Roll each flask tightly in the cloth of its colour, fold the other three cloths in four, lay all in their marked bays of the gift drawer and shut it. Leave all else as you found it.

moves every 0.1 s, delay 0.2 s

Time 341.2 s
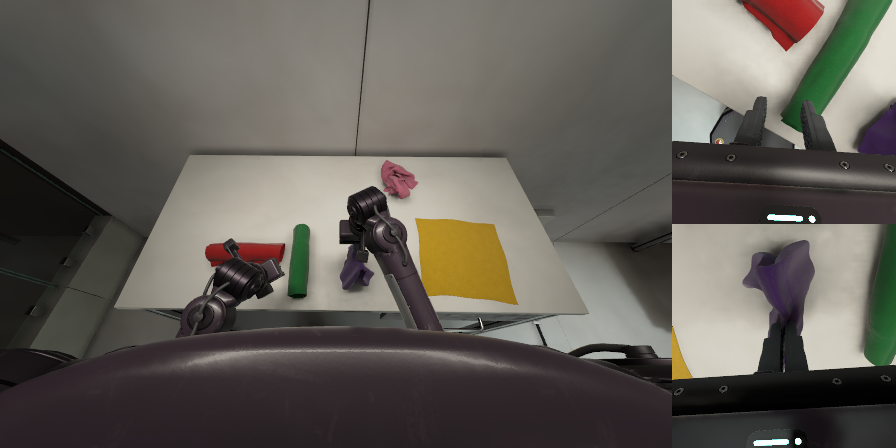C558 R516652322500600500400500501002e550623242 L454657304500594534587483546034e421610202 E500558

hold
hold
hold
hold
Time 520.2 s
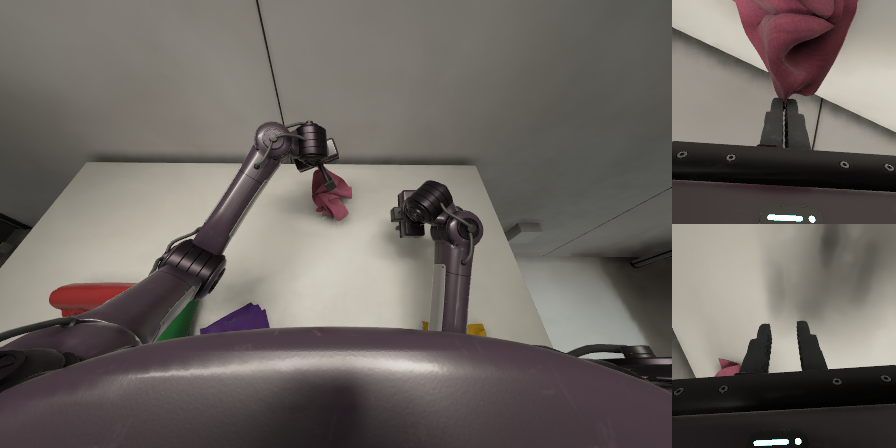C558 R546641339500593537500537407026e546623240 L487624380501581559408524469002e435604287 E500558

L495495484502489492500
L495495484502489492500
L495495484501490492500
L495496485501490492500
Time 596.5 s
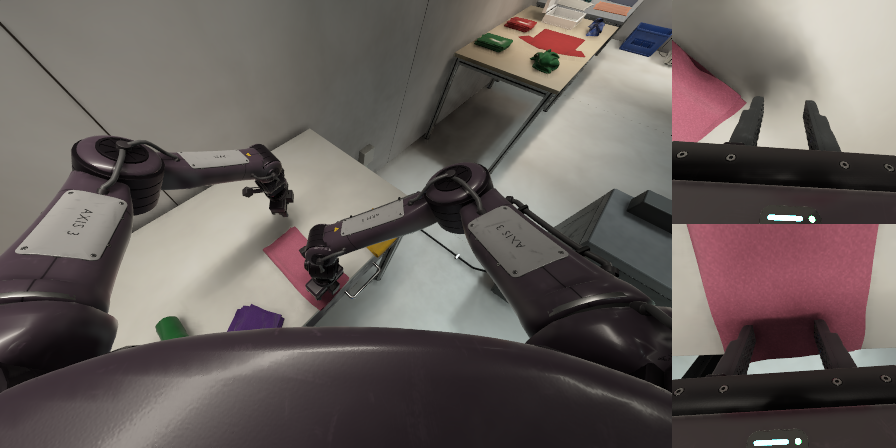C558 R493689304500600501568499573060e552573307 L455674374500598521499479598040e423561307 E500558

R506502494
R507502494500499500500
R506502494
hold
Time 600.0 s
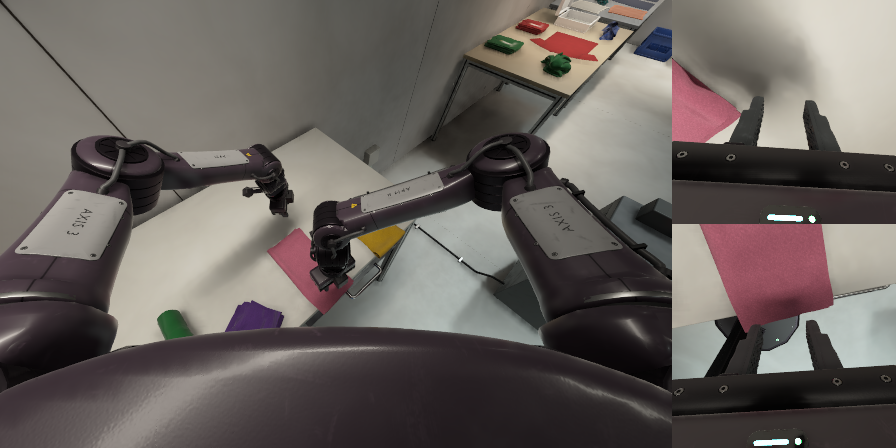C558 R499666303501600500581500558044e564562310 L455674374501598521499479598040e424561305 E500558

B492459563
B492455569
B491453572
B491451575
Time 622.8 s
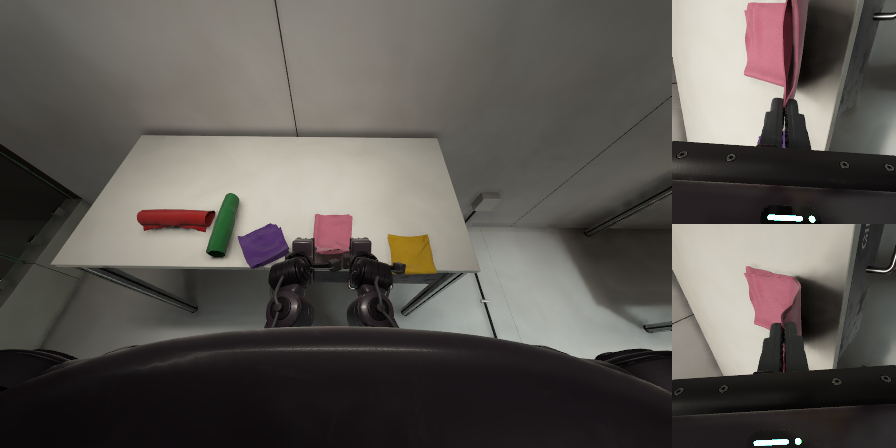C558 R512657325489576563499564423003e558619213 L483657325513576563498564423003e453615205 E500558

Re531502521
R499499499e530500522
Re526499521
R499500501 L499500501499500500500
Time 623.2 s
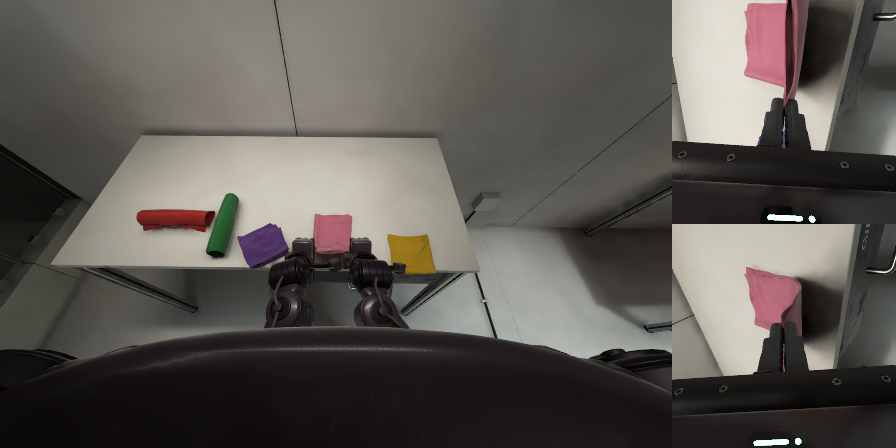C558 R512657325489576563499564423003e571620222 L483657325513576563498564423003e453615205 E500558

R499500504499499500500 L499500503
R499499507498499500500e499501508 L499500507498500500500
R499500510497500500500e499502512 L499500511497499500500e499508519
R500501515496500500500 L499500516496499500500e494511526
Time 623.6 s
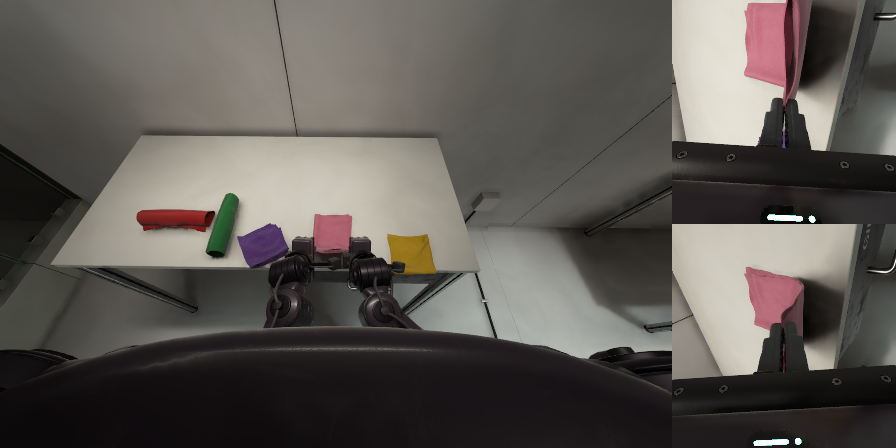C558 R512657327488577562500563422003e574620227 L483658327513577562498563422003e454616208 E500558

R499501518495500500500 L499501518495500500500
R499501519495500500500 L499501519495500500500
R499502519495500500500 L499501519495500500500
R499503518495500501500 L499502519495499500500
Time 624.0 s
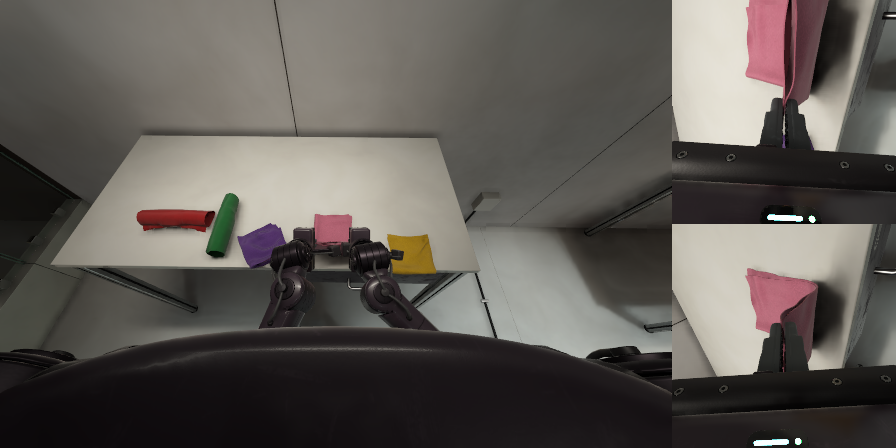C558 R512658334488581557500558418003e569622232 L483658334513581557499558418003e453621219 E500558

R499503518495500500500 L500503518495499500500
R499506518495500500500 L500506517495500500500
R500509518495500500500 L499509517495500500500e501502525
R500512516496499500500 L499511516495499500500e501501523
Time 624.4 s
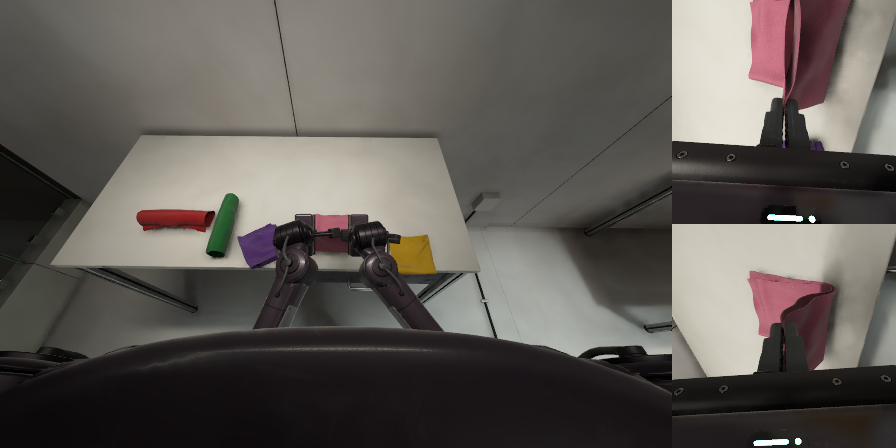C558 R512660343488585551500551414003e559623237 L483660343512585551499551414003e456622231 E500558

R499513515496499500500 L499513514496499500500e502500520
R499513514496500500500 L500514513496500500500e501499519
R500513513496500500500 L499514513496500500500e500499520
R500514514496499500500 L500513514496500499500e501498521
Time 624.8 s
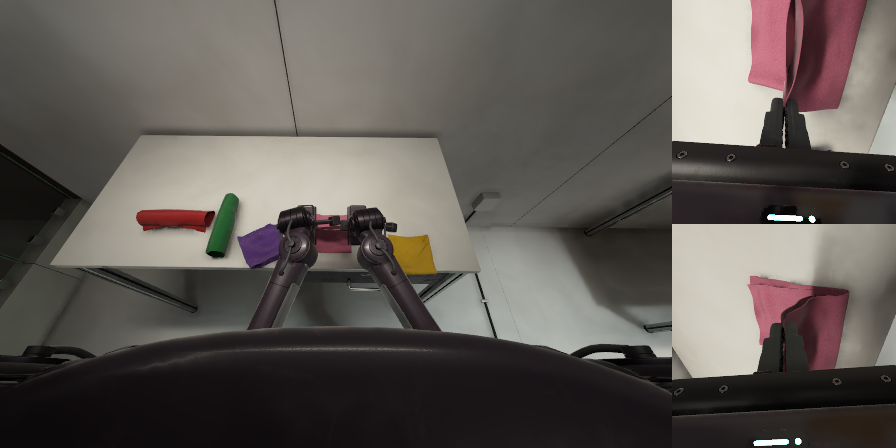C558 R511666350488589544500545410003e552623243 L483666350511589544500544410003e455622240 E500558

R500514514496499500500 L500513514495499499500e501498522
R500513515496500500500 L500513514495499500500e501497523
R500513515495500500500 L500513514496500500500e500496523
R500513514495499500500 L500513514496500500500e500494524
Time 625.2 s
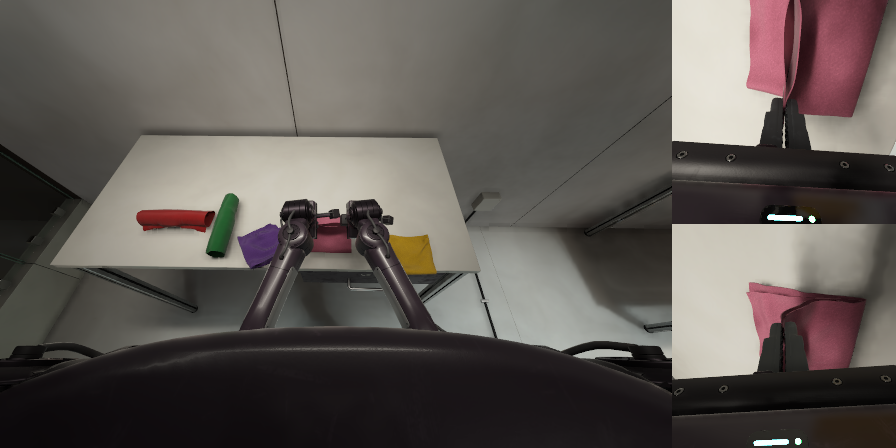C558 R511672357487592538501539408003e546621251 L483672357512592538501538407003e456621249 E500558

R500513514496499500500e497492525 L499513513495499500500e500493525
R501513515496500500500e501491528 L500513513495499500500e500492526
R502513514495500500500e500490529 L500513514495499500500e500491527
R501512514495499500500e499488530 L500512514495500500500e500489528
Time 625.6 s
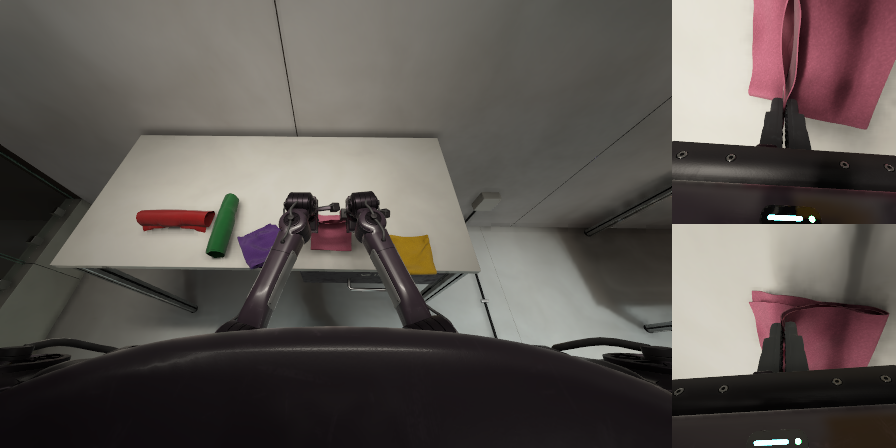C558 R511679364487594531502532405003e545618261 L483679363511594531502531405003e455619259 E500558

R500511514495499500500e499485530 L500511513496500500500
R500508512496500500500 L499509511496499499500
R500505508497500500500 L500506509496500499500
R500503504498500500500 L501503505
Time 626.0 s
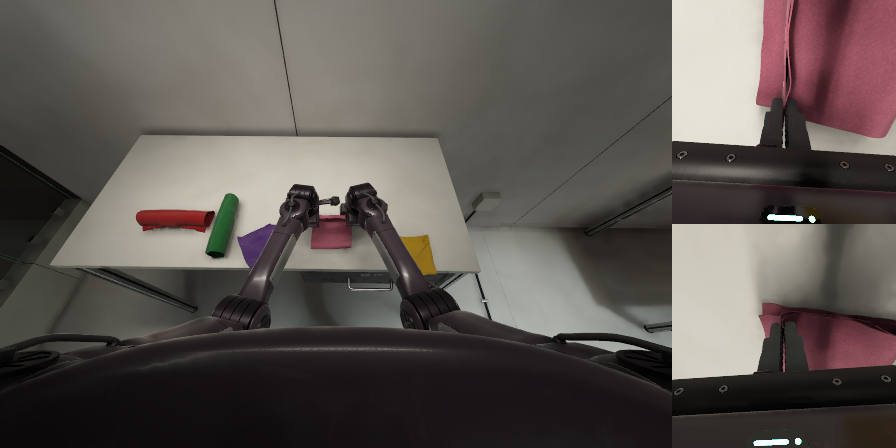C558 R511685371487596523503524403003e544613273 L483685369511596524502524403003e456614270 E500558

R500501502498500500500 L501501501499500500500
L500500499
hold
hold
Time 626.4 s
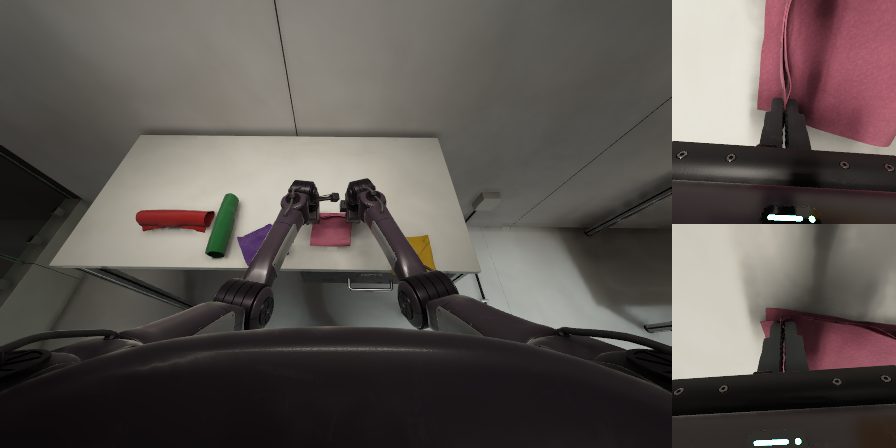C558 R511686373487597520503521402003e543610277 L483686372512597521503520402003e457612274 E500558

R501499499501500500522 L500499499500500500522
hold
hold
R500499498
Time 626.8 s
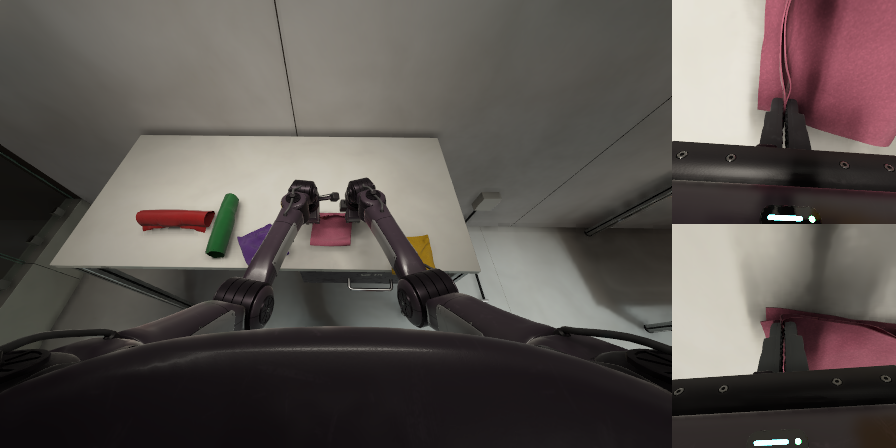C558 R512686373487597521503521402003e543610276 L483686372512597520503520402003e457612274 E500558

hold
hold
hold
hold
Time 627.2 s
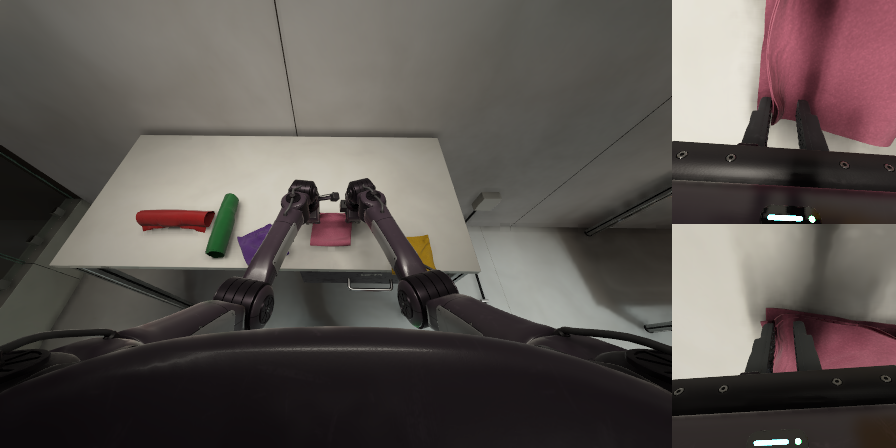C558 R511686373487597521503521402025e543610276 L483686372512597520503520402025e457612274 E500558

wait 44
R500499500 L499498500
R500499502 L499498502
R500498505500501500500 L499498505501500501500
R501498508 L500498507
R501498509501500500500 L500497509502500500500
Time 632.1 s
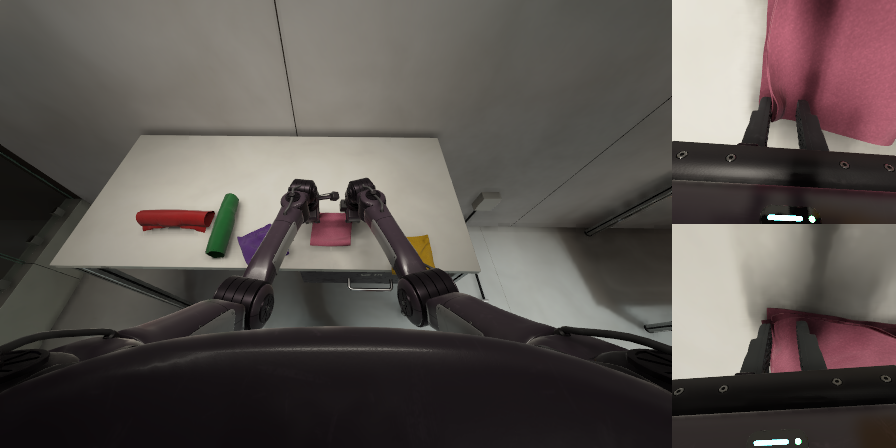C558 R511686374487597521503521402025e543609278 L483686373512597521503520402025e457611276 E500558

R500497509 L500497509
R500497508502500500500 L500497509502500500500
R501497508 L500497509
R501497505 L500498505501500500500
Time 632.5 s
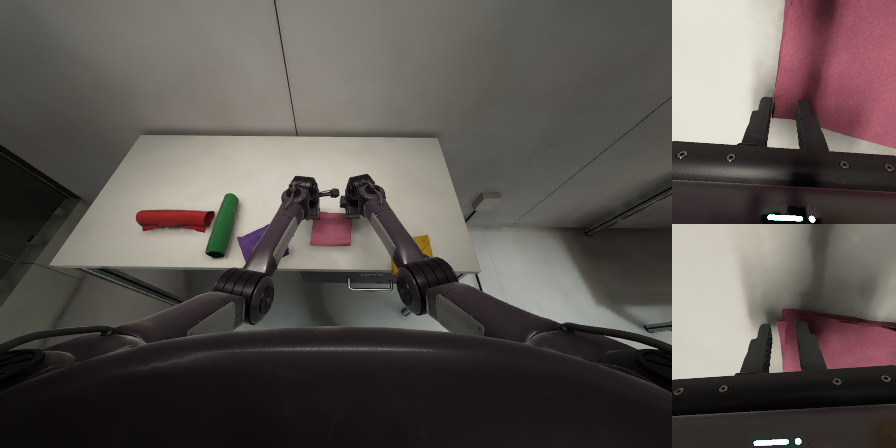C558 R511686379487597522502522403025e542605283 L483685378511597523502523403025e457608279 E500558

R500497502501500500500 L500497503
R500498500
hold
hold
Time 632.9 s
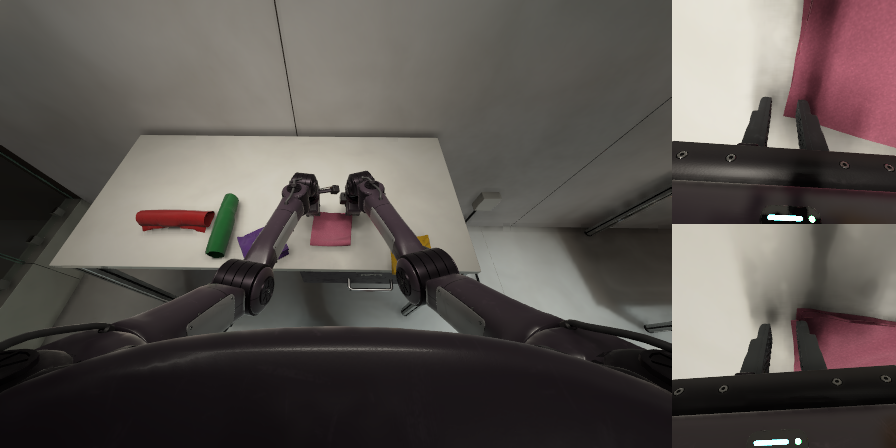C558 R511685381487596523502524403025e542604285 L483685381511596524502524403025e457607281 E500558

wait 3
R501498498
R501498497
hold
hold
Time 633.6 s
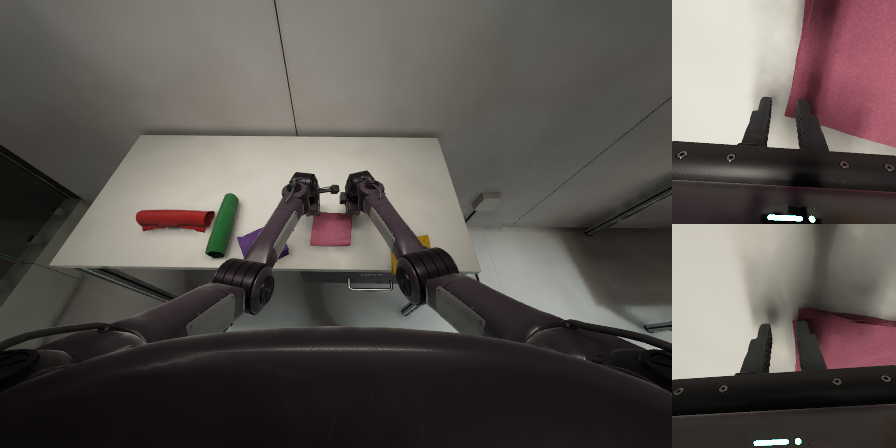C558 R512685381487596523502524403025e542604284 L483685381511596524502524403025e457607281 E500558

hold
R501493499501500500500 L499494499502500500500
R501486499503501500500 L499487499503501500500
R503478499505501500500 L497478499504501500500
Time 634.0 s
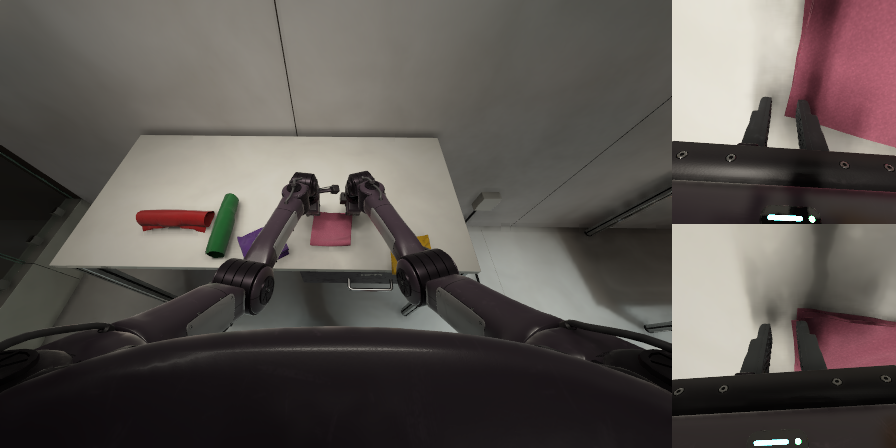C558 R512684381487596524502524403025e542604284 L483684381511596525502525403025e457608280 E500558

R505470498506501500500 L495471499506502500500
R508467495506501500500 L492468496507502500500
R512469490506501500500 L489469491506501500500
R515473484505501500500 L486473485505501500500
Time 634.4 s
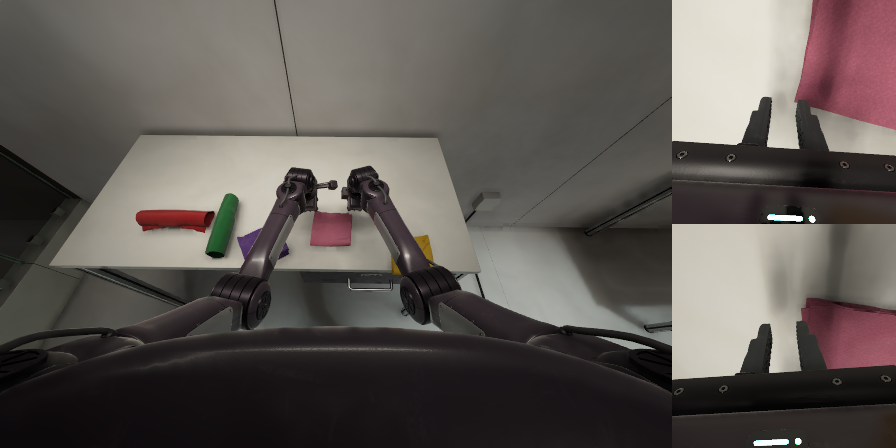C558 R514672381488594532501533405025e545611275 L480672380512594533500533406025e454613273 E500558

R516476479505501500500 L484476481505501500500
R517481477504501500500 L483481478504500500500
R516485477503500500500 L484485478503500500500
R512490483503500500500 L487491483503500500500
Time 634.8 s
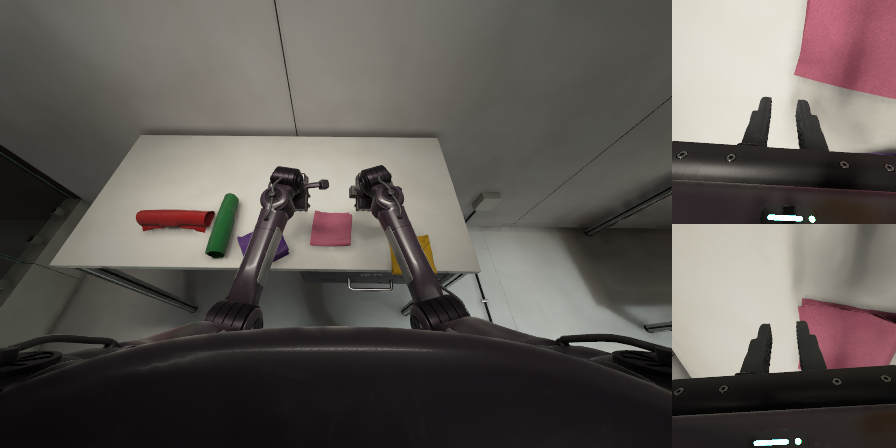C558 R521662373488591540499540408025e550618263 L473662373512591540499540408025e451619262 E500558

R508495489 L491495490
R504498495 L496498495
hold
hold
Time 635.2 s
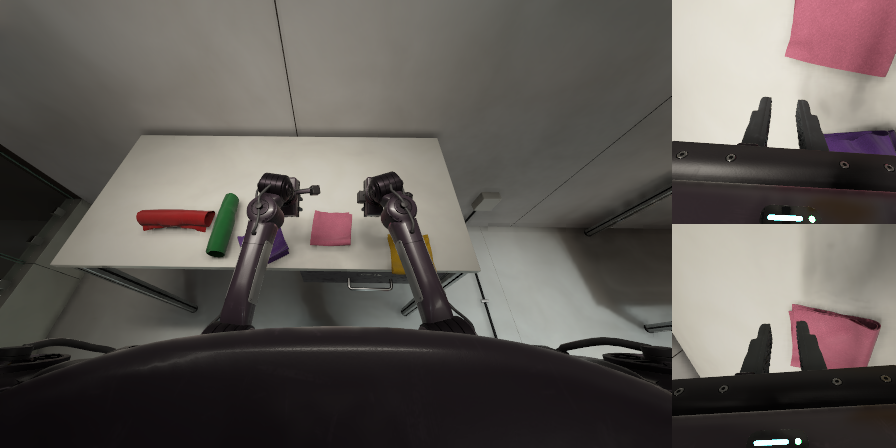C558 R525659368488590542499542409025e552620257 L469659369512590542499543410025e450621256 E500558

hold
R501499495501500499517
R501499490502501499500
R502499484503501499500
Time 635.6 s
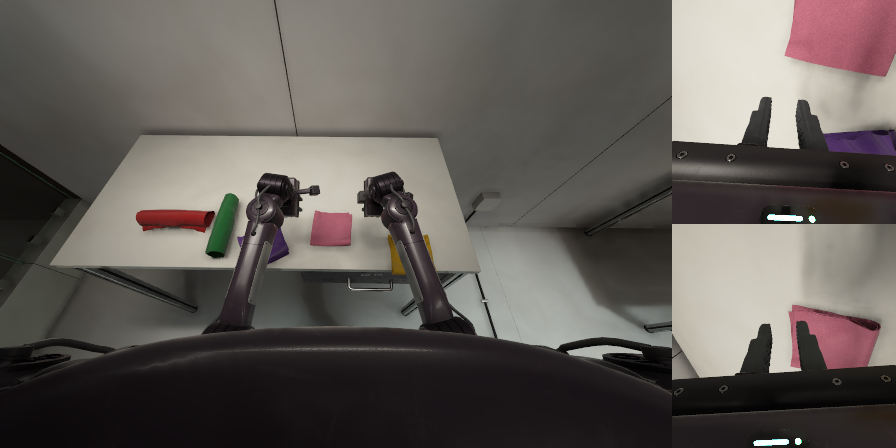C558 R525659367489590542499542409025e553621256 L469659368512590542499542409025e450621255 E500558

R504500477504501498500
R505501470505501498500e520504472
R506501465506502498500e527502468
R506502462507502497500e538498470
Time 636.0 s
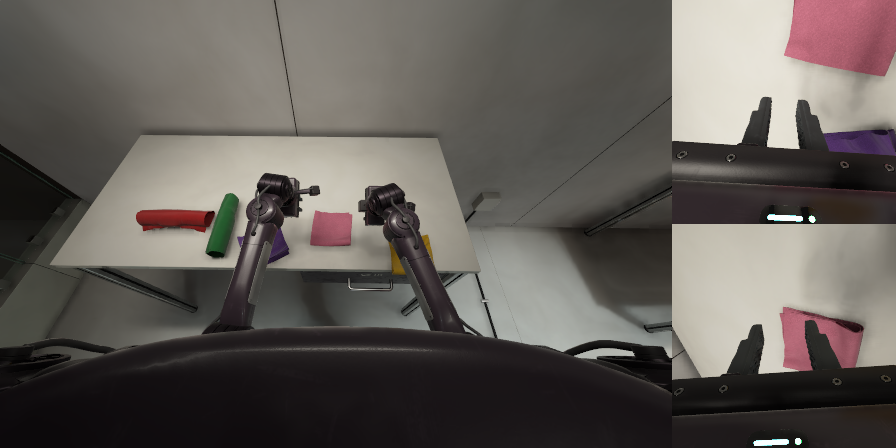C558 R526659358492587548499548412042e560623246 L469659368512590542499542409025e450621255 E500558

R506503461507502496500e546493476
R505504461507502496500
R505505461508502497500
R505507461509501498500
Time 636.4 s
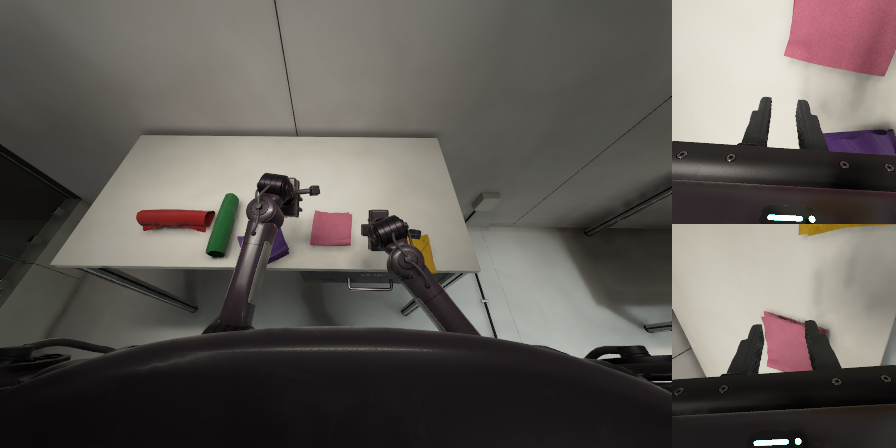C558 R529660341498582557499557418042e580619235 L469659368512590542499542409025e450621256 E500558

R504510462509501498500
R503514463508501499500e517490490
R503517465508500500500
R503520467509500500500
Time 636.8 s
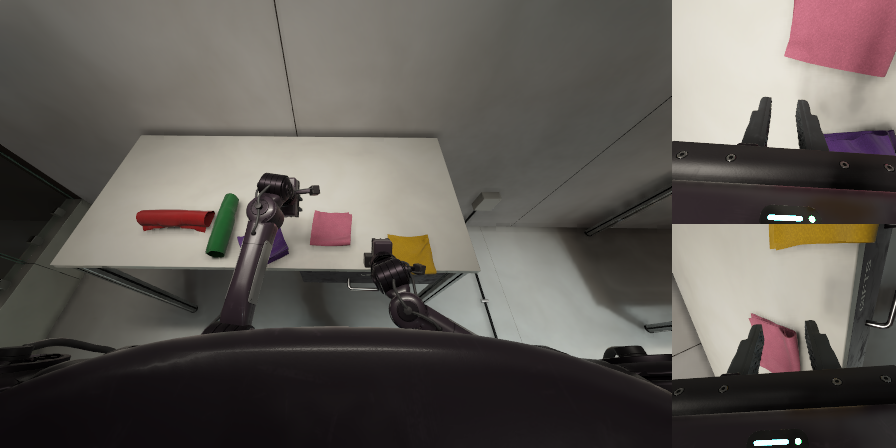C558 R531665325501574568499568426042e595612232 L469659368512590542499542409025e449621256 E500558

R503523469509500499500
R503527473509501499500
R502530477509501500500
R500532482509500500500
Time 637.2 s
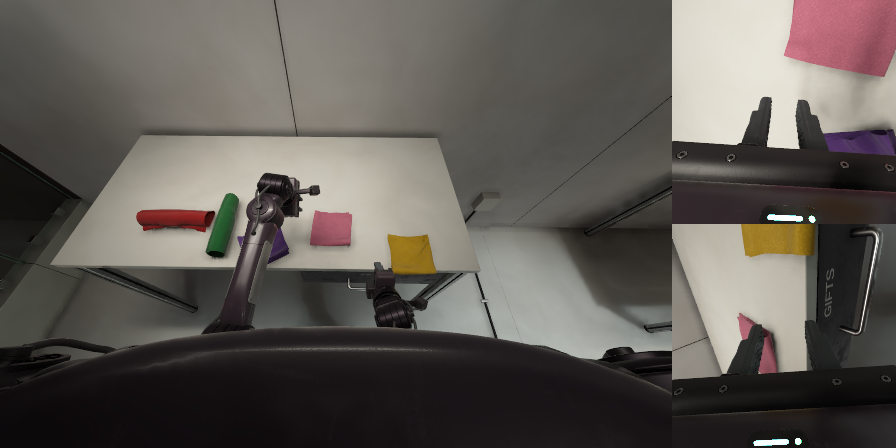C558 R532676312501564577499577436042e596611224 L469659369512590542499542409025e449621257 E500558

R499535487509499500500
R499538491507500500500
R500538494505500500500
R500537495505500500500
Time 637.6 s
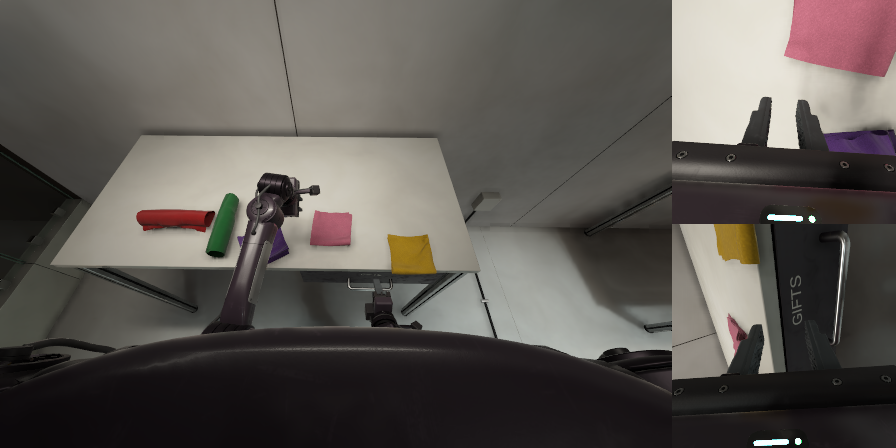C558 R532692306501553585499585447042e588614222 L469659369512590542499542409025e449621257 E500558

R500536496505500500500
R500531497503500500500
R500525498502500499500
R500517499502500499500
